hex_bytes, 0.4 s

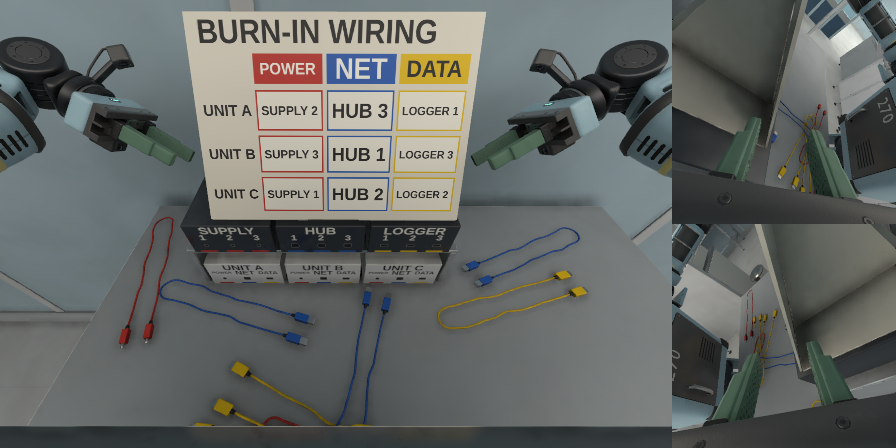R 239 258 371, -84 47 -27, 0 51 86, 44. L -249 253 374, 84 46 -27, 0 -50 -87, 44. Base. Head 0 48. Camera 547, 0 74 67, 100 0 0

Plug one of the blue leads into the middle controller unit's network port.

7DC7C880180080080099D7D28437FE800800800988800800800800800
